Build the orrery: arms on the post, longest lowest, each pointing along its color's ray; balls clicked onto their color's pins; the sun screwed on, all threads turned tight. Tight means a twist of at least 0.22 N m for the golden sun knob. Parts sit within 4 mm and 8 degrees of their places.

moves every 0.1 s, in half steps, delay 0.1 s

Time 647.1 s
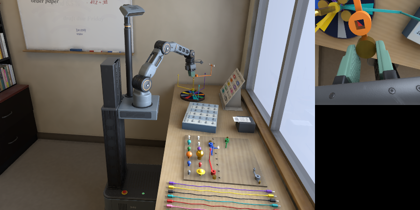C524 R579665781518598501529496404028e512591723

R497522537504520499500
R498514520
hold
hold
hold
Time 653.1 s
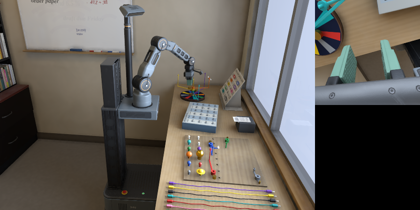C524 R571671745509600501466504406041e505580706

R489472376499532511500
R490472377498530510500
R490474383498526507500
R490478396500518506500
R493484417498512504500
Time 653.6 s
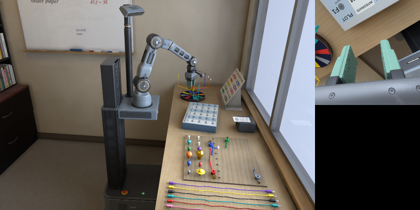C524 R569664713501600501442501418041e497574693

R496492443
R500496466
R501498486
hold
R500500500
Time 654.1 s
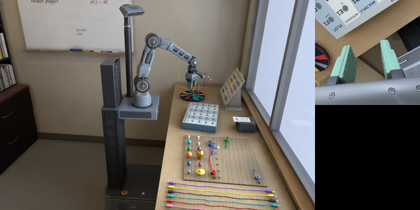C524 R568662702500600500439500421041e493573689

hold
B496500499
B485500497
B469500494
B455500490
B446501486
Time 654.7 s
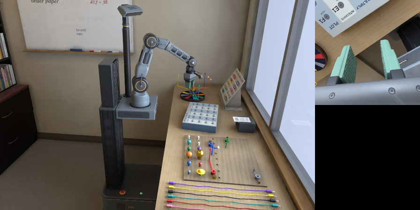C524 R562662703500600500439500421041e487573689

B444501485
B448501488
B457501493
B472500495
B488500497
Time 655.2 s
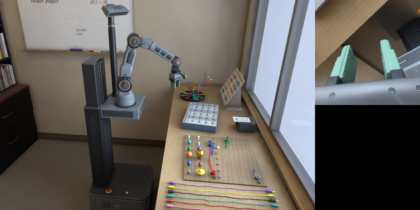C524 R535662700500600500435500424041e460573690

B501500491
B509500477
B515500459
R500500497 B519499444
B522499435
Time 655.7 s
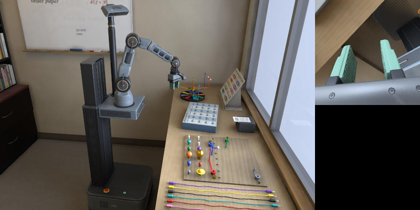C524 R536662693500600500431500428041e460573688

B522499433
B522499436
B520499442
B516499454
B511500469
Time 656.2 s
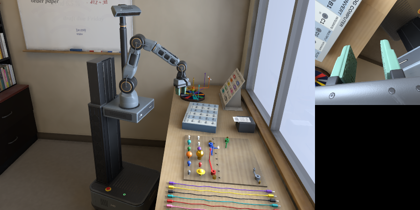C524 R545662663500600500415500447041e470573676

B505500487
R500498503 B505500506
B511500525
B519501543
R503502500 B526501556
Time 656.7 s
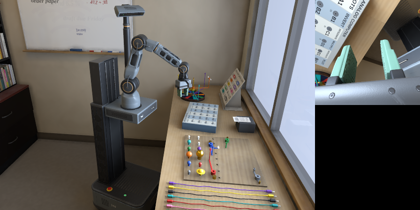C524 R548662658500600500414500449041e474573673

R500502503 B531502564
B533502567
R501500502 B533502566
B529502557
B523501546
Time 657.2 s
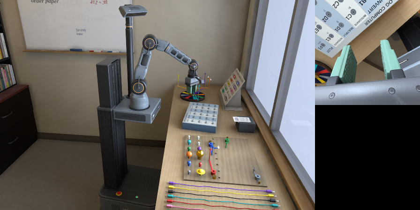C524 R566662678500600500428500431041e491573676

B516501532
R499500498 B507500513
R499500496
hold
hold
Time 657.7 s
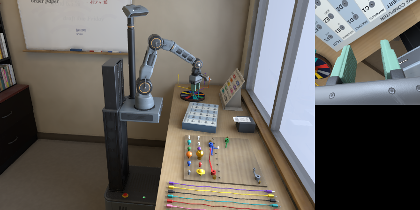C524 R573662688500600500435500424041e498573678

hold
hold
R500502482500500500497
R500504460500502500500
R502508431499510498500
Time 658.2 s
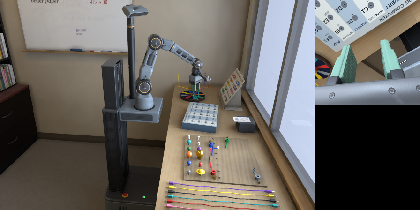C524 R573662686500600500435500424041e498573678

R501514405497522497500
R502520385493538495500
R502522372491556492500
R502520375490568488500
R501518384491574484500
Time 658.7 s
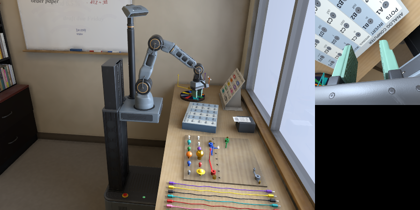C524 R574666660503600496417500444038e499573672

R504518390493576482500
R503518392493574482500
R505518391493576480500
R504518390495576478500
R505518391498574476500
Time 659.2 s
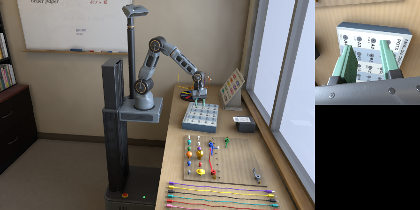C524 R574672631512598485401513509038e503575665

R505518391499574474500
R505518391501574473500
R503518392502572472500
R503518392503572469500
R503518392503572469500
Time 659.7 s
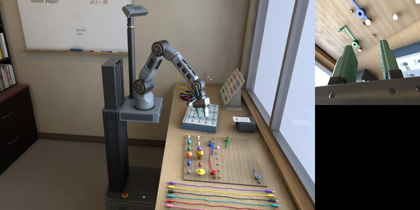C524 R575677602521595475434532567038e508580654

R505518394504570468500
R505520391506572464500
R504522390507570462500
R505524391509568461500
R503526392510568460500
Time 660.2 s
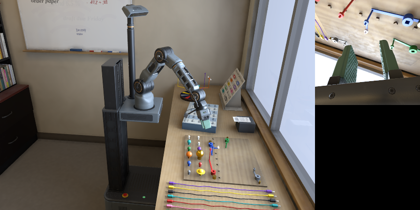C524 R576682573529589464499538593038e513588640

R505526394512566458500
R505530388513564457500
R505536385513562457500
R503548380512554461500
R504556384508540469500
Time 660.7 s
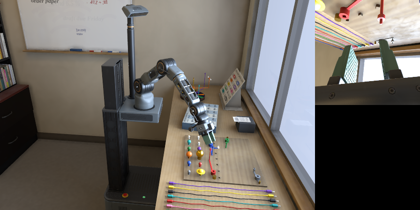C524 R577690544536582455562515577038e516603624

R504566400504524481500
R504570421502514490500
R501560455500506494500
R503546482
R503522495
